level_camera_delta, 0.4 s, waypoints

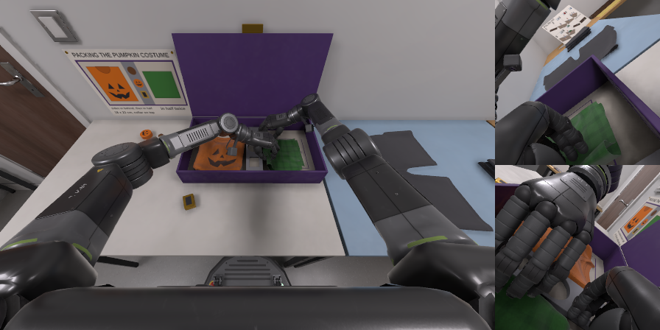R 87 532 526, -29 96 0, -96 -29 0, 15, tips 15 32 125, 21 62 126, 4 62 126, -13 62 122, -28 64 109. L 85 525 417, 31 95 0, -95 31 -1, 15, tips 15 -32 125, 21 -62 125, 4 -62 125, -13 -62 122, -28 -64 109. Base. Head 0 52. Camera 1374, 0 81 58, 100 0 0

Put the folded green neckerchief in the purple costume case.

R494498499500500506501t500500500i500500500m500500500r500500500l500500500 L491491499500500503499t500501500i500500500m500500500r500500500l500500500 B500500500 E501500
